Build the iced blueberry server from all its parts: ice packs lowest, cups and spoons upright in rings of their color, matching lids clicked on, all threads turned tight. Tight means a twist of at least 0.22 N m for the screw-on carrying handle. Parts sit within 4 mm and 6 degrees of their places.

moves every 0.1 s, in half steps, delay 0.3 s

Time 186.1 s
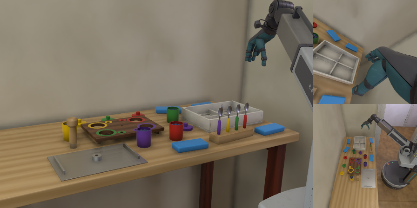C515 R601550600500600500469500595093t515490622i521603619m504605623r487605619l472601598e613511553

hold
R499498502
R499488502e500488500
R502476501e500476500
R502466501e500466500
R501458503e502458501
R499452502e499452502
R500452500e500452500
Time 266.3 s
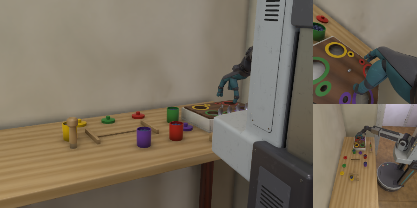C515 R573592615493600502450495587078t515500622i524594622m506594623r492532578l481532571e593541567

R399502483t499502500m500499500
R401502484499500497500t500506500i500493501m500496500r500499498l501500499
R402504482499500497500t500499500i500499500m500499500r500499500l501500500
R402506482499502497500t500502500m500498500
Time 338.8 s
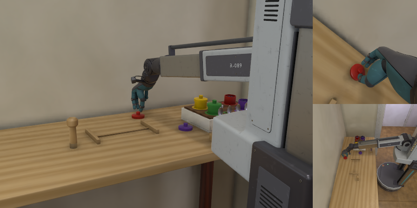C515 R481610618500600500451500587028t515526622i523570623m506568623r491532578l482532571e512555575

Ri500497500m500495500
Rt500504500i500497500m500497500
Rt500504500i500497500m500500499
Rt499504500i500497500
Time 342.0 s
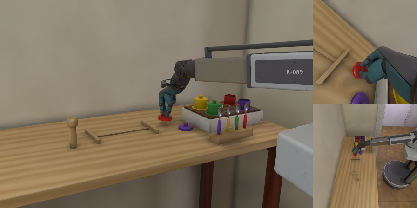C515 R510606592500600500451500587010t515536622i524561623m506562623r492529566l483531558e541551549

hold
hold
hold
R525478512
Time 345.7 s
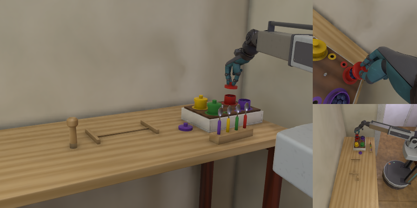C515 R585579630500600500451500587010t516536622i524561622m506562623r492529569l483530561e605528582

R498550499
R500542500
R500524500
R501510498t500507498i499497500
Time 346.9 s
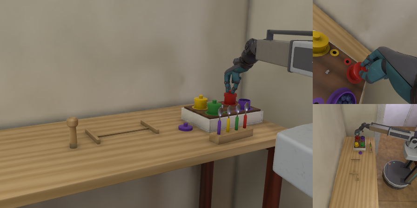C515 R585586629500600500451500587010t515537622i524562623m506562623r492529567l483531559e604535582

R500470500
R500480500
hold
hold
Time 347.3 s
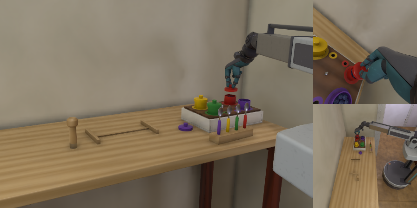C515 R585580629500600500451500587010t515537622i524562623m506562623r492529566l483531559e604529582

hold
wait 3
R499522502
R499542502
R502546501
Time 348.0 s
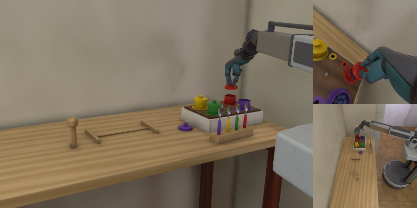C515 R585579629500600500451500587010t515537622i524562623m506562623r492529566l483531559e604529582

R502540501
R500524500
R500508500
hold
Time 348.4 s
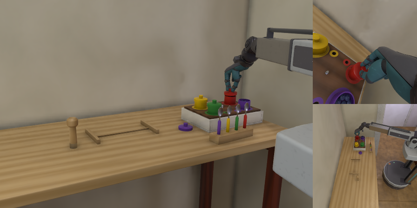C515 R585588629500600500451500587010t515537622i524562623m506562623r492529566l483531559e604537582

hold
R500508500
R500514500
R499520502
R499526502t501506498m500496499
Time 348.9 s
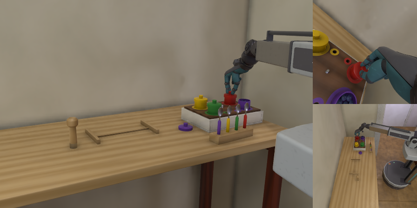C515 R585589629500600500451500587010t515537622i523562623m506562623r492529566l483531559e604537582

R499526502
R499522502
R499510502
R501496503
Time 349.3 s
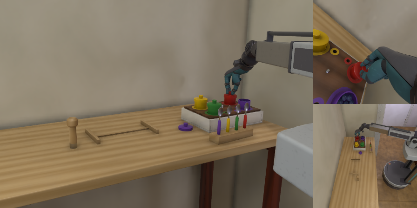C515 R585590629500600501451499587010t515537621i523562623m506562622r492529566l483531559e604538582

R501480505t501507498i500496499m500496499
R501466505t501507498i500497499m500497499
R501474503l501500501
R502490501r499500499l501500502
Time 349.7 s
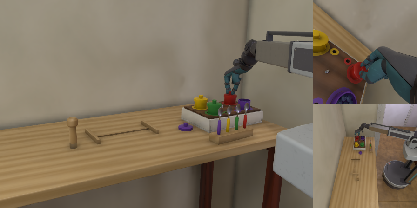C515 R585588630500600500451500587010t515536622i524561623m506562623r492529566l483531559e604536582

Rt500506499i499497500r499500500
Rt500506498
R499498502t501507497i499496499
Rm500496498r500500498l501500501
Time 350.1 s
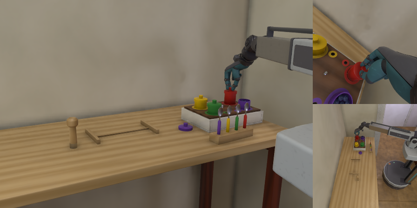C515 R585585630500600500451500587010t515537622i524562623m506562623r492529567l483531559e604533583

Rl501500500
Rr500500497
hold
hold
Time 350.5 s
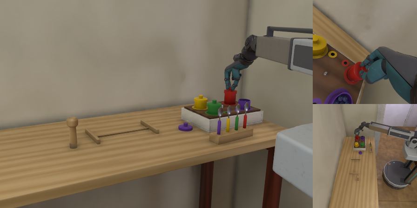C515 R585585630500600500451500587010t515536621i524562622m506562623r492529567l483531559e604533583

R499518497
R499534495
R500524496
R501506498
hold
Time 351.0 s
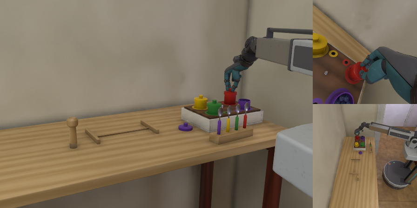C515 R585589630500600500451500587010t515536621i524561622m506562622r492529566l483531559e604537582

hold
R502500501t500505499i499498500m500498500
R502500501500502500500t500501500i500499500m500499500r500500499l500500501
Rt500499500i500501500m500501500r500499500l500500501
Rr500500501l501500500
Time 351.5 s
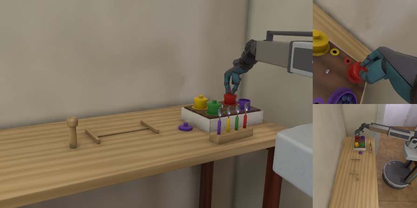C515 R585589629500600500451500587010t515536621i524561622m506562622r492529566l483531559e604537582

Rt500499500i500502500m500501500r500501500l501500500
Rt500499500i500503500m500501500r500500499
Rt500496500i500505500m500504500r500500499
Rt500493500i500506500m500506500r499500503l500500504
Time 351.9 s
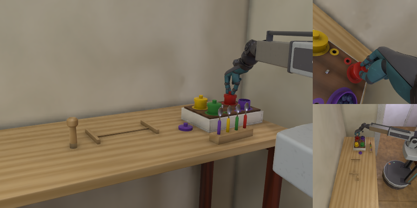C515 R585589629500600500452500588013t515535622i524563623m506563623r492529567l483530559e604537582

Rt500493500i500504500r499500505l499501508
Rt500495500r500500506
R500496500t500497500r500500505l500501504
R497476498r500501503l500501502
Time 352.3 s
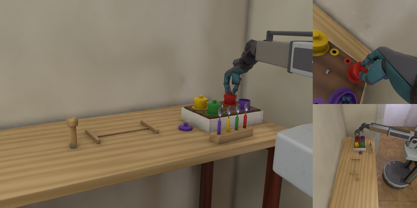C515 R585589629500600500452500588022t515530622i524568623m506567623r492529568l483530560e604537582

R489456491t500498500i500501500m500501500r500501503l500501502
R465466468r499502503l500501505
R437488445
R422498431l500501502
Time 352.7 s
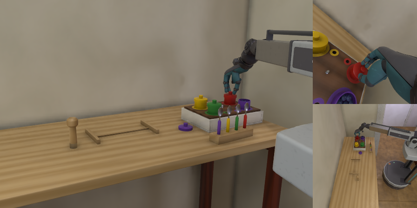C515 R584586629500600500452500588027t515526622i524569623m506569623r492529575l482531566e603533581

R421500428l500500501
R421502428
R420506430
R422514431
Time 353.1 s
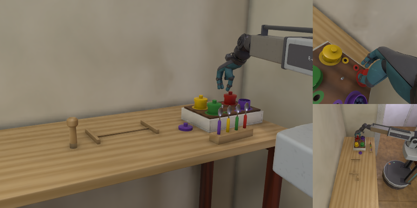C515 R571583617500600501452500588029t515525622i524570623m506570623r491531578l482532570e590532567

R426524433499498502500
R428540437
R432552442
R436560444
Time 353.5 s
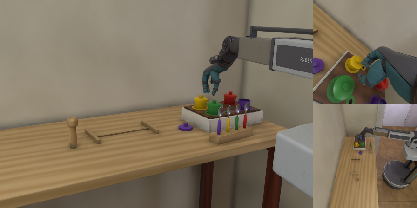C515 R553585601500600501452499588029t515525622i524570623m506570623r491531578l481532570e576534552

R441566447
R450560455
R460548465
R479528481
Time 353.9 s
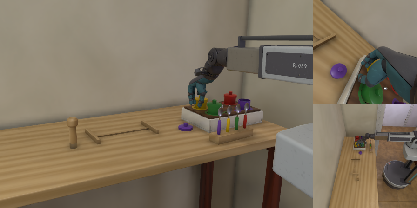C515 R538597587500600501452500587030t515525622i524570623m506570623r491531578l481532570e564545541

hold
hold
hold
hold
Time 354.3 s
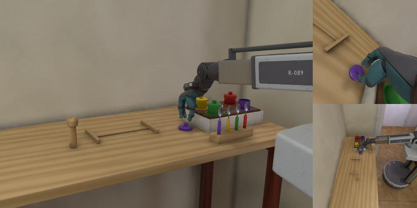C515 R531605581500600500452500587030t515525622i524570623m506570623r491531578l481532570e560551536

hold
hold
R502500504
hold
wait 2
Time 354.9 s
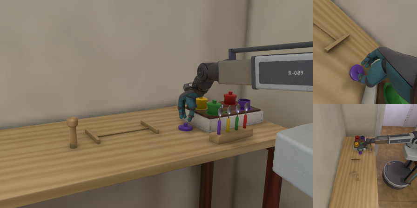C515 R531605581500600500451500587030t515525622i524570623m506570623r491531578l481532570e560551537

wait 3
R502514501
R502528501t500501500i500498500m500498500
R502530501t500504500i500495500m500495500
R502524501i500495500
R502514501t500504500i500494500m500495500
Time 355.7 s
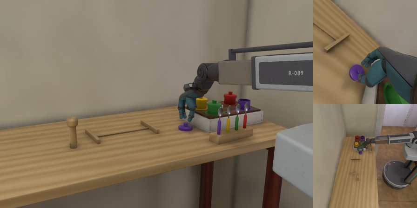C515 R531608581500600500451500587029t515525622i524570623m506570623r491531578l481532570e560553537

Rt500503500i500494499m500495500
Rt500503500i500495499m500495500
Rt500503500i500496499m500495500
Rt500504500m500495500
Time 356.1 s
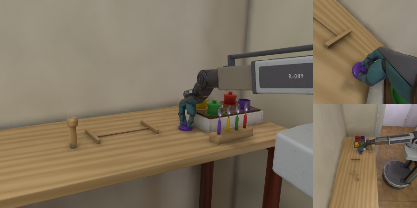C515 R532612581500600500451500587020t515529622i524564623m506564623r491531578l481532570e560556537

Rt500504500i500499500m500495500
Rt500502500m500500499
Rt500499500m500501499
hold
